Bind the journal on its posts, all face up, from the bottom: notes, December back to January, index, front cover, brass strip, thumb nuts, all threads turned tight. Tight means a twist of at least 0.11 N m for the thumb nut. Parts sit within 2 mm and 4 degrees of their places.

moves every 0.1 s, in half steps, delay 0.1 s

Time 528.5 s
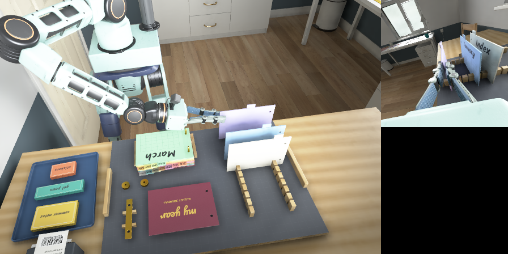C546 R515656410596526514514500401005e383579406

hold
hold
R500474500
R494444499
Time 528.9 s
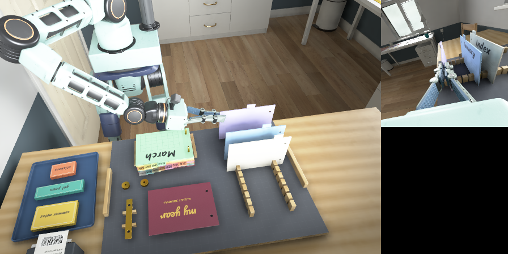C546 R515656410596526514514501401003e383579406

R479412498
R459402494
R424414490
R396442485
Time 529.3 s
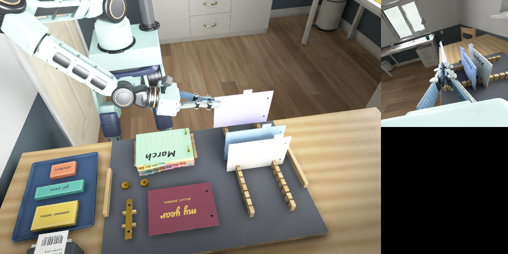C546 R508637409595527513514500401003e380561412

R378464483
R374480484
R372490482
R376500480504500499500e465482544
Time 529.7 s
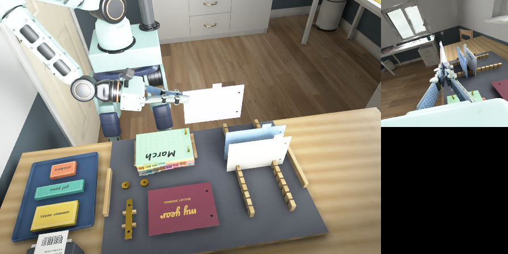C546 R482630405596526513513500401003e373543427

R392510475520500503500e481496521
R417518473536502506500
R447524469550502509500
R465528468559502510500
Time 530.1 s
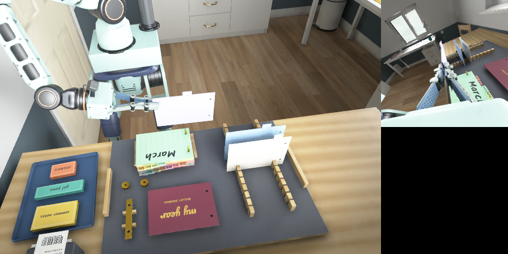C546 R461632400595527517512519403003e369541432

R475528468561504511500
R475528468561504511500
R475526468560504512500
R477526470560504512500
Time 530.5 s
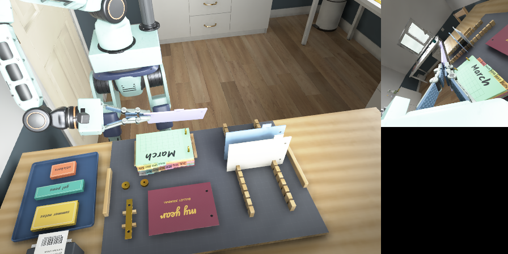C546 R455638393593524527507561421003e375547422

R477526470560506512500
R477526470560506512500
R478526469560504512500
R478526469560504512500
